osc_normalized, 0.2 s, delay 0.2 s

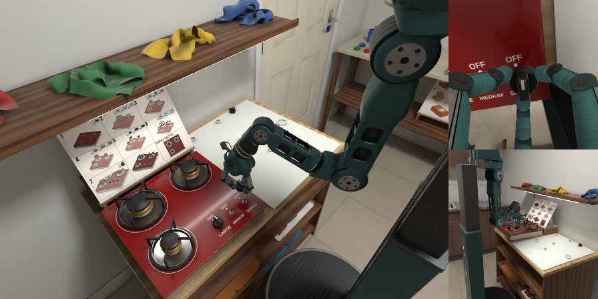R 362 150 130, -1 -3 -100, -68 -73 3, 29, tips 0 -23 152, 20 11 152, -20 11 152. Base. Camera -42 585 834, 55 -50 -67, -71 -70 -6

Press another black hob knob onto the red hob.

[-0.055, 0.143, -0.054, 0.006, 0.000, 0.057, 0.81, 0.000, 0.000, 0.000, 0.000, 0.000, 0.000, 0.000, 0.000, 0.000, 0.000, 0.000, 0.000]
